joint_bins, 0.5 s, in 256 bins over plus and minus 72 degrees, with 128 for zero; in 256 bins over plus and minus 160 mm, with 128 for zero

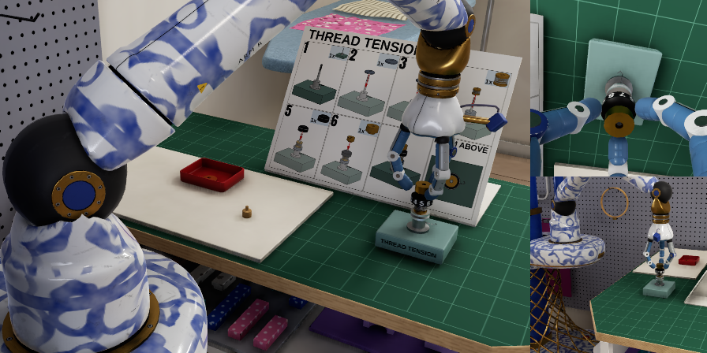R joints 34 49 22 73 -19 62 -170, 591 -207 110, 0 0 -100, -94 34 0, 34, tips 0 -25 146, 22 12 147, -22 12 147. Torso joints 444. Base. Camera -349 -438 551, 80 43 -42, 49 -87 2

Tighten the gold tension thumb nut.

128 128 128 128 128 128 130 13 128 134 128 126 128 128 132 126 128 128 128 128 128
